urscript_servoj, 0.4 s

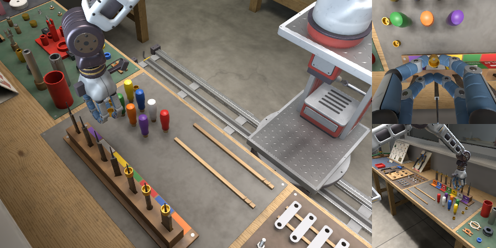R joints 22 58 73 0 48 -112, 849 -263 131, 1 0 -100, 0 100 0, 14, tips 18 -15 146, 18 15 147, -18 4 146, -18 -7 146. Torso joints 532. Camera 1086 286 786, -44 -45 -78, -72 69 0
servoj([0.3909, 1.0137, 1.2751, 0.0041, 0.8449, -1.9634])
rq_move(227)
set_thumb([0.018, -0.015, 0.146])
set_index([0.018, 0.015, 0.147])
set_middle([-0.018, 0.004, 0.146])
set_ring([-0.018, -0.007, 0.146])
set_torso([0.532])

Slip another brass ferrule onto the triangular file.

servoj([0.2724, 0.9456, 1.2145, 0.0050, 0.9767, -1.8452])
rq_move(255)
set_thumb([0.018, -0.009, 0.145])
set_index([0.018, 0.005, 0.144])
set_middle([-0.018, -0.005, 0.142])
set_ring([-0.018, 0.002, 0.142])
